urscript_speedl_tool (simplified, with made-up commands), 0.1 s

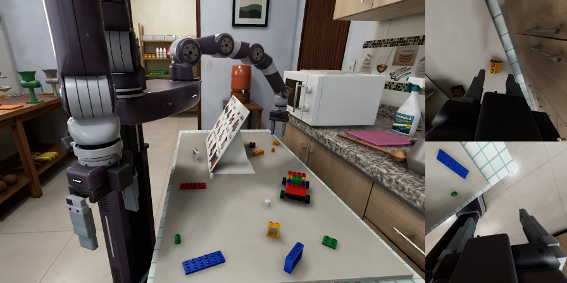R -179 276 335, 0 100 0, -35 0 -94, 94. L 360 382 1184, 0 100 0, 86 0 -51, 46. Base. Camera 1262, 0 34 94, 100 -1 0

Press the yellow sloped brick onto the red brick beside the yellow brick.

right: speedl(in_tool([0.000, 0.000, 0.000, 0.00, 0.00, 0.00]), a=5)
right: rq_move(0)
left: speedl(in_tool([0.000, 0.000, 0.020, 0.00, 0.00, 0.87]), a=5)
left: rq_move(131)
set_base([0.000, 0.000, 0.00])
